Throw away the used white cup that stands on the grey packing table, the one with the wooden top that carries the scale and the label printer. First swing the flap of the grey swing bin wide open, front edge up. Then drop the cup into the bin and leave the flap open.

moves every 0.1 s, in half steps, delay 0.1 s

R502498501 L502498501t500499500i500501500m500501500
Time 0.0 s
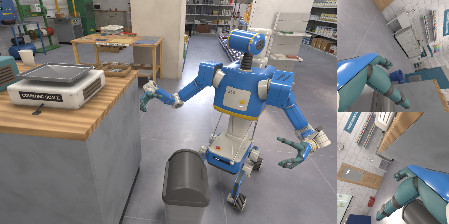C529 R482626502557488419427536443096t515488623i521606624m504606625e521672604 L628645425402491515518456588096t515512623i521394624m504394625e715676506

L498500504497500501500t500489501i500512501m500512500
L493502505494502499500i500513501
L486506509485504499500t500485501i500514501m500512500
L477510513477506497500t500487500i500512500m500512500
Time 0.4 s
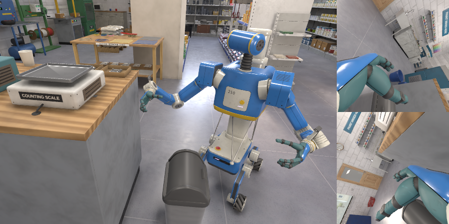C529 R482627502557488419427536443096t515488623i521606624m504606625e521672604 L627646425402492517518459589082t515502624i521406625m504404625e715676506

L470518518470506498500t500487500i500511500m500512500
L463522523463508497500t500487500i500510500m500512500
L460524524461510497500t500498500i500499500m500501500
L457524525462510496500t500491499i500505499m500502499
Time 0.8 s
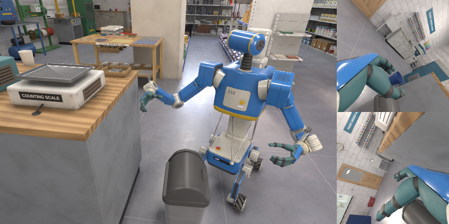C529 R482627502557488419427536443096t515488623i521606624m504606625e521672604 L621650429403498522522479595054t515487624i521419626m504418625e710680509

L457526525460510495500t500497500i500504500m500505500
L459528526459510497500i500505500m500505500
L461528527459510497500i500502500m500504500
L460530529459508497500t500492499i500506499
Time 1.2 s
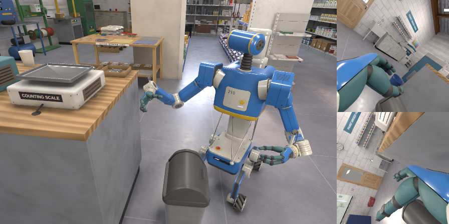C529 R482627502557488419427536443096t515488623i521606624m504606625e521672604 L613656434404508529529504596047t515484624i521422626m504421625e704684511

L460530529459508497500t501482497i500511498m500504499
L461532531459510497500t500496500i500503500m500502500
L462534530460510495500t500506501i500496501
L462536530460510495500
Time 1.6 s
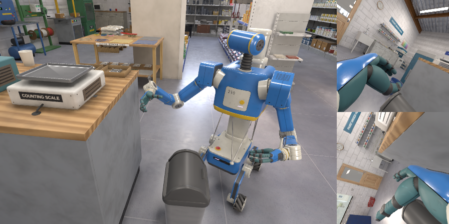C529 R482627502557488419427536443096t515488623i521606624m504606625e521672604 L605663440407518531535529589032t516473623i521429625m504424625e697688514

L462538530460510495500m500499500
L462538530461510497500
R502496501 L462540530459510497500
L464540531459510497500
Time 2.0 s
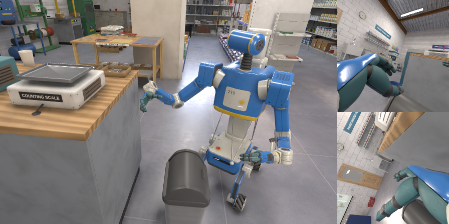C529 R482627502557488419427536443096t515488623i521606624m504606625e521672604 L597672446409529530541551575044t515483625i521424626m504423625e691690517

L464542531460510495500e483504502
L464544531460510495500e496500495
L465546529460510495500e494502495
L465548527459510497500e488504496
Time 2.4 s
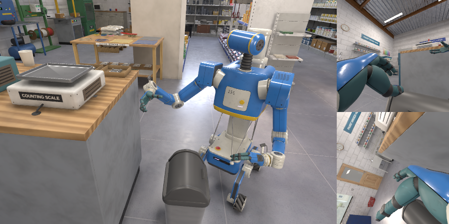C529 R482626502557488419427536443096t515488623i521606624m504606625e521672604 L589681451412540527548568556044t515483625i521424626m504423625e687691518

L465548527459510497500e494502490
L465550527459508497500e495500488
R502496501 L465550527460508495500
L465550524462510496500e490502485
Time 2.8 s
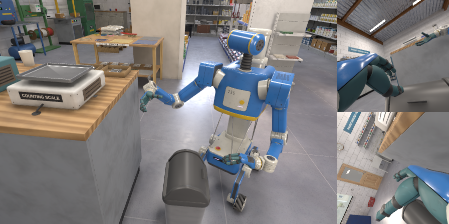C529 R482626502557488419427536443096t515488623i521606624m504606625e521672604 L582692457415549520552579532044t515483625i521424626m504423625e685692517

L459550522462510496500e489502478
L456552520463508497500e479502480
L450546517468508497500e474504482
L451540512472506497500e475502474
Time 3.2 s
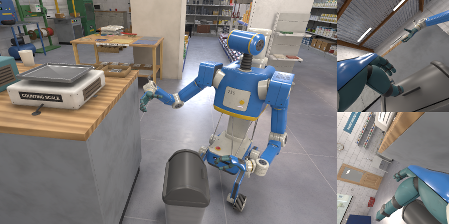C529 R482626502557488419427536443096t515488623i521606624m504606625e521672604 L574703460417555512556583508044t515483625i521424626m504423625e682692514

L458530507479504498500e483500473
L473518504488502498500
L486510502494502499500
hold
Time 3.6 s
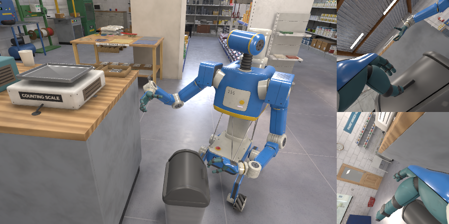C529 R482626502557488419427536443096t515488623i521606624m504606625e521672604 L566708462418557507557582496044t515483625i521424626m504423625e678693510

hold
L502496501
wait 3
L503496499
hold
L503496499
hold
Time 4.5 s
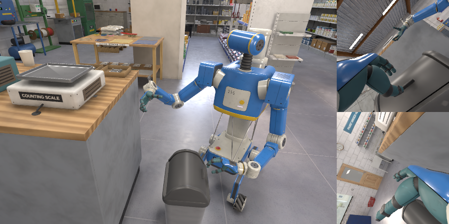C529 R482627502557488419427536443096t515488623i521606624m504606625e521672604 L566708462418557507557582495044t515483625i521424626m504423625e677693509

hold
L496504500t500494500i500505500m500504501
L489510499
L478520500t500494500i500506500m500505500e482500486
L471530499t500495500i500506500m500506500e482498475
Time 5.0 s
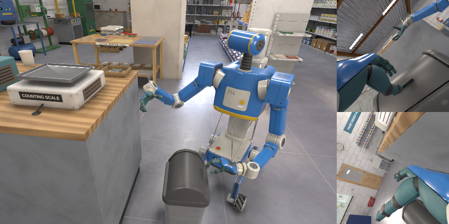C529 R482626502557488419427536443096t515488623i521606624m504606625e521672604 L564710461418557507557582495036t515478625i521428626m504426626e676693509

L467532498t500495500i500506500m500506500e480498469
L469528499i500506500m500505500e481498472
L475518500t500495500i500506500m500506500e483498480
L484510501t500495500i500506500m500506500
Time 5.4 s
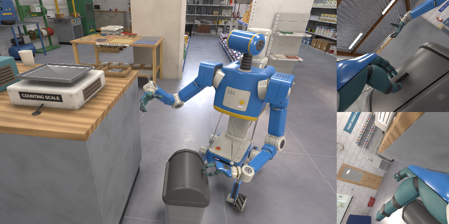C529 R482627502557488419427536443096t515488623i521606624m504606625e521672604 L558716461418557507557582495025t516473625i521435626m504433626e672692504

L493504501t500495500i500506500m500506500
Lt499495500i500506500m500506500
Lt499495500i500506500m500506500
Lt500495500i500506500m500506500
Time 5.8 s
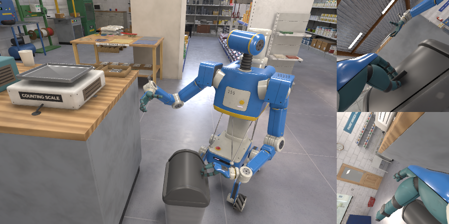C529 R482626502557488419427536443096t515488623i521606624m504606625e521672604 L556718461418557507557582495012t515467625i521442626m504440626e671692503

Lt500494500i500507500m500506500
Lt500494499i500502499m500506499
L503492499499500497500t500494500i500501499m500506500
L504486500497500492500t500496499i500506498m500502499
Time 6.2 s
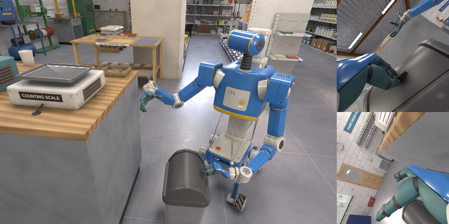C529 R482626502557488419427536443096t515488623i521606624m504606625e521672604 L556718461418557507557582495002t515463625i521446626m504445626e671692503

L504476500498500483500t501490496i499510497m500503497
L504466500499500477500t502484493i499513495m500505496
L503456499498500470500t502483493i499513495
L500448500497500467500
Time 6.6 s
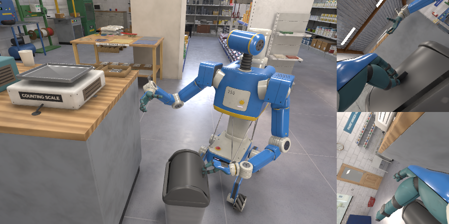C529 R482627502557488419427536443096t515488623i521606624m504606625e521672604 L557713461426567506567574494000t515462624i521448626m504447625e676690498

L496444503498502465500
L492446503498502465500
L487448504498500465500
L482450504498498465500
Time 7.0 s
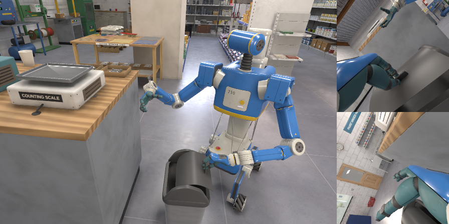C529 R482626502557488419427536443096t515488623i521606624m504606625e521672604 L557704461445583505583555492000t516463624i523448626m504447625e682681478

L476450503498498465500
L474452502496500464500
L474458502497500467500
L477464501497500471500
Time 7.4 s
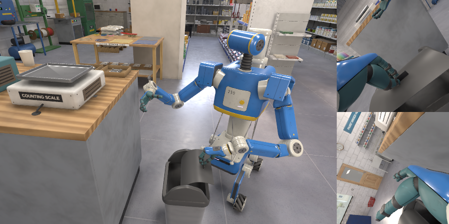C529 R482626502557488419427536443096t515488623i521606624m504606625e521672604 L553696462466594502594534491000t516462624i523448626m504447625e672676470

L481474501499500479500
L487482502500500487500
L493490501501500494500
hold
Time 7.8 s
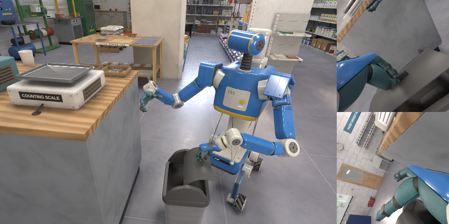C529 R482627502557488419427536443096t515488623i521606624m504606625e521672604 L550692462479598501598521492000t516462624i523448626m504447625e663672464

L499498502500500500500
L502498501
hold
L502494501t500491498i498506498m500502499
L502486501501498503500t501500500i500501500m500501500
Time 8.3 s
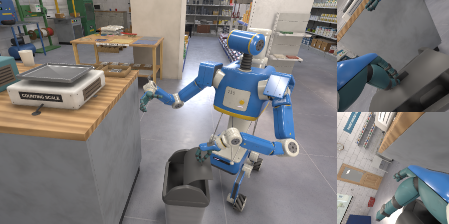C529 R482626502557488419427536443096t515488623i521606624m504606625e521672604 L550692462480598501598520492000t516462624i523448626m504446625e662671463

L500472500503494504500t500502500i500498500m500498500
L503454499506490505500t500504499i501496499m500496499
L504440497508484506500t500510499i501487499m500488500
L506436492511478508500t499521500i500474500m500479500
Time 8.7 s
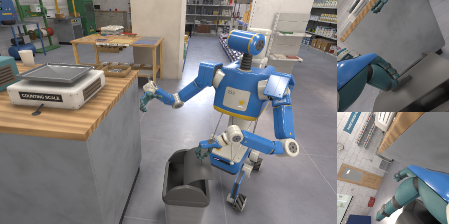C529 R482626502557488419427536443096t515488623i521606624m504606625e521672604 L550685462478597503597523497006t516465624i523445626m504444625e661671463

L506436485512474511500t500530500i500471500m500474500
L508440480514470512500t500534501i499464500m500465500
L510446476516468513500t500530498i498473499m500470500
L511448474518466514500m500477500
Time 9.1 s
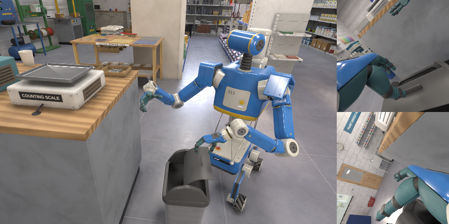C529 R482626502557488419427536443096t515488623i521606624m504606625e521672604 L551674459470595507594529517075t516498625i523408627m504410626e661672463

L512448472516466513500i498492498
L512448472516466513500
L515450472516466513500
L518454469518466514500t500501500
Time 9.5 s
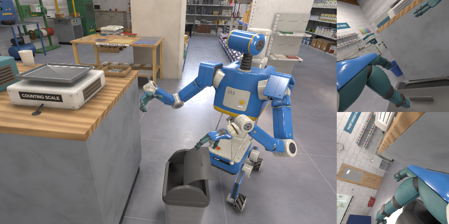C529 R482626502557488419427536443096t515488623i521606624m504606625e521672604 L552664453460591509585533542096t515512623i521395624m504394626e661674466

L521452468517466516500
L524452467517466516500
L525452466516466513500
L527454467516466513500
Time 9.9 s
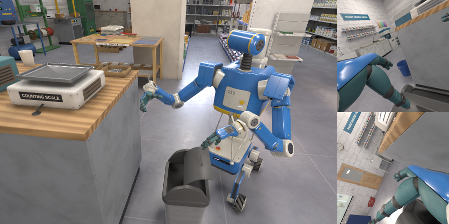C529 R482626502557488419427536443096t515488623i521606624m504606625e521672604 L556655447449585509569535564096t515512623i521395624m504394626e660676468

L528456467516466513500
L531458467518464514500
L534458466518464514500
L538458466516466513500
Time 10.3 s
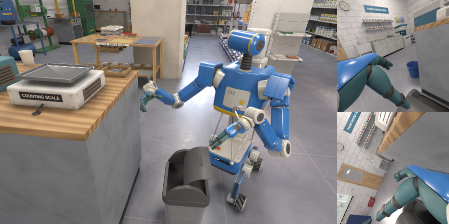C529 R482626502557488419427536443096t515488623i521606624m504606625e521672604 L561646440439579505548531582096t515512623i521395624m504394626e658677470

L540460467516466513500
L540462467516466513500
L542462468516466513500
L544462469516466513500
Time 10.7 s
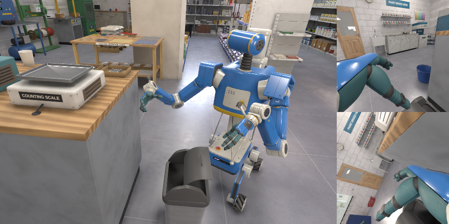C529 R482626502557488419427536443096t515488623i521606624m504606625e521672604 L568638433432573499525524594096t515512623i521395624m504394626e655677471

L547464470516466513500
L549468471516466513500
L552470473518464514500
L552470473518464514500
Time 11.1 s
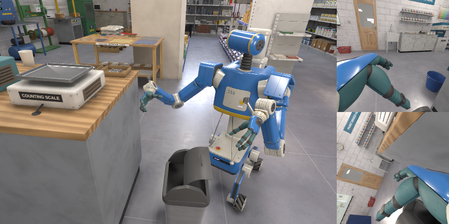C529 R482626502557488419427536443096t515488623i521606624m504606625e521672604 L577632427427567490500514599096t515512623i521395624m504394626e652676470

L549472476516468513500
L545474478512472511500
L536478483511476510500
L526484489508482506500
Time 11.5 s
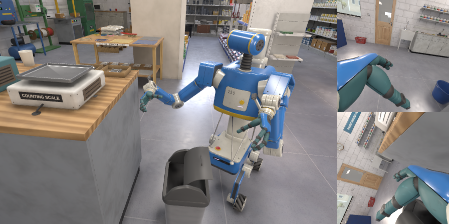C529 R482626502557488419427536443096t515488623i521606624m504606625e521672604 L586627422424562481478503598096t515512623i521395624m504394626e648674469

L514490494
L508494497502496501500
hold
L502498501500500500500
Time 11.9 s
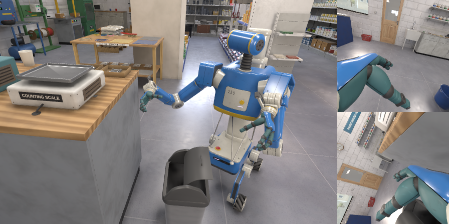C529 R482626502557488419427536443096t515488623i521606624m504606625e521672604 L589625420424561478472500596096t515512623i521395624m504394626e647673468

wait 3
R502494501 L503496499
R502486501e501490498 L503488499e502490501
R502474501e501478498 L502476501e502478501
R503462499e501466498 L502464501e501466503
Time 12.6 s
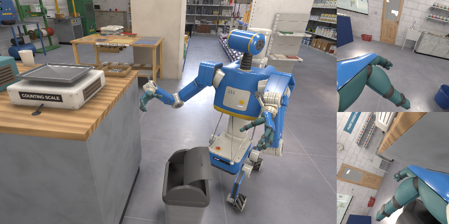C529 R482625502557488419427536443096t515488623i521606624m504606625e521671604 L588624420424561478472500596096t515512623i521395624m504394626e647673468

R504454500e498458499 L504454502e500458500
R503444499e496450500 L502444501e496450495
R502440501e496448500 L502442501e495446493
R502442501e496450500 L503444499e496448495
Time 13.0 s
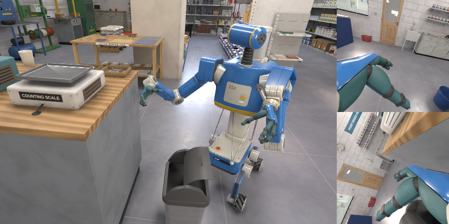C529 R482616502557488419427536443096t515488623i521606624m504606625e521663604 L588615420424561478472500596096t515512623i521395624m504394626e646664467

R502448501e498454499 L504450500e498452499
R503450499e498454499 L503450499e498454499
R502454501e501456498 L502454501e502456501
R504452502e501456498 L502452501e502456501
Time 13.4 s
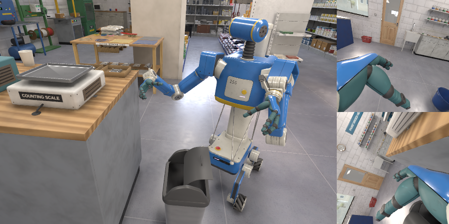C529 R482606502557488419427536443096t515488623i521606624m504606625e520654604 L588605420424561478472500596096t515512623i521395624m504394626e646654467

R504450502e500454500 L504452502e502456501
R503452499e500454500 L504454502e501456503
R503454499e500454500 L503454499e501456503
R502452501e501454498 L503452499e501456503
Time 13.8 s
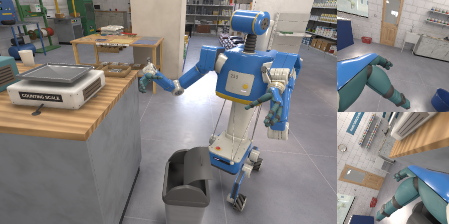C529 R482597502557488419427536443096t515488623i521606624m504606625e520645604 L588596420424561478472500596096t515512623i521395624m504394626e646645467

R502448501e498454499 L503450499e500452500
R502450501e498454499 L502452501e500454500
R503452499e498454499 L502452501e500454500
R504452500e501454498 L502452501e500454500
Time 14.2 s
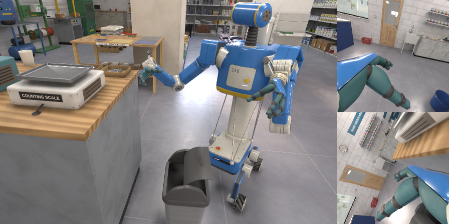C529 R482588502557488419427536443096t515488623i521606624m504606625e520635604 L588587420424561478472500596096t515512623i521395624m504394626e646636467

R504450502e501454498 L504450502e500454500
R504450502e501454498 L504452502e502456501
R502458501e503456499 L504458500e504460505
R503468499e505464498 L503470499e507468508
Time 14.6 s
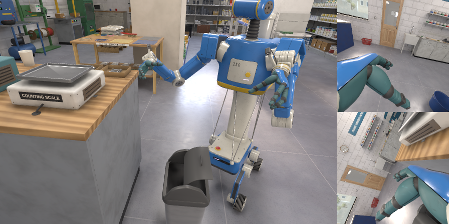C529 R482579502557488419427536443096t515488623i521606624m504606625e520626604 L588578420424561478472500596096t515512623i521395624m504394626e646627467

R503482499e504478500 L503482499e505482507
hold
hold
hold
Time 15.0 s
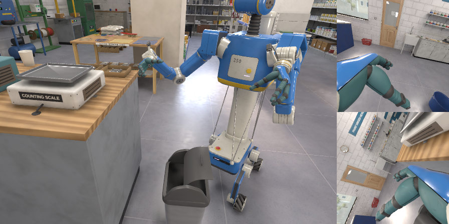C529 R482576502557488419427536443096t515488623i521606624m504606625e521621604 L588575420424561478472500596096t515512623i521395624m504394626e647623468

hold
R504494502
E498499
E483490
E455474
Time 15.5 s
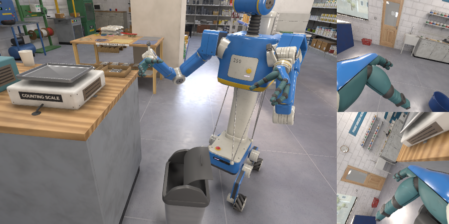C529 R482576502557488419427536443096t515488623i521606624m504606625e521621604 L588575420424561478472500596096t515512623i521395624m504394626e647623468

E421454
E390436
E369424
E364420
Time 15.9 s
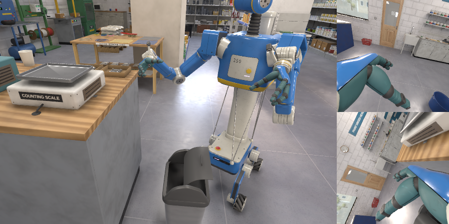C529 R482576502557488419427536443096t515488623i521606624m504606625e521621604 L588575420424561478472500596096t515512623i521395624m504394626e647623468

E373425
E396439
L502498502 E431460
hold
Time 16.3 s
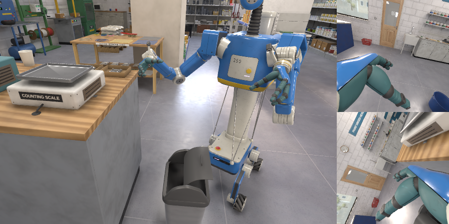C529 R482576502557488419427536443096t515488623i521606624m504606625e521621604 L588575420424561478472500596096t515512623i521395624m504394626e647623468

hold
hold
hold
hold
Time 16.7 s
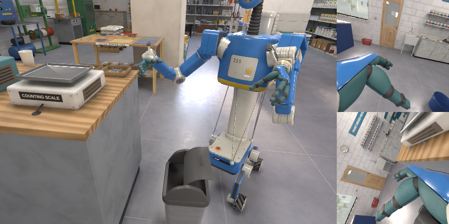C529 R482576502557488419427536443096t515488623i521606624m504606625e521621604 L588575420424561478472500596096t515512623i521395624m504394626e647623468

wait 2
B499498499
B498494497
B496487495
B493481492
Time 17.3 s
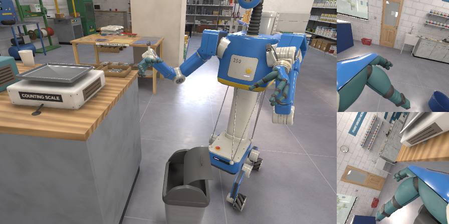C529 R481576503557488419426536443096t515488623i521606624m504606625e521621605 L588575421424561479473500596096t515512623i521395624m504394626e646623469

B491475490
B489469487
B487463485
B484458482
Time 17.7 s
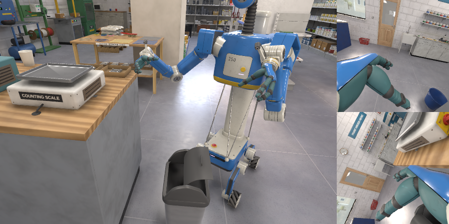C529 R474576516555488417425536445096t515488623i521606624m504606625e516621617 L578575431423561481476500597096t515512623i521395624m504394626e637623477

B482454480
B481450479
B480446477
B478442475
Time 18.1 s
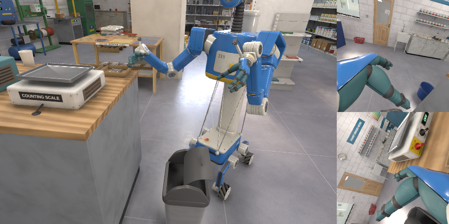C529 R459576542550488414422536450096t515488623i521606624m504606625e508621641 L558575451422561485481500598096t515512623i521395624m504394626e620623494

B477439473
B475435472
B475434472
B474432471
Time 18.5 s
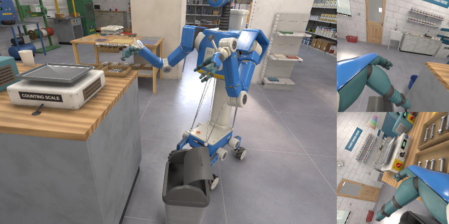C529 R443576579543488411418536456096t515488623i521606624m504606625e499621673 L534575480421561491489500599096t515512623i521395624m504394626e600623518

B474431470
B473430470
B473430470
B473431470
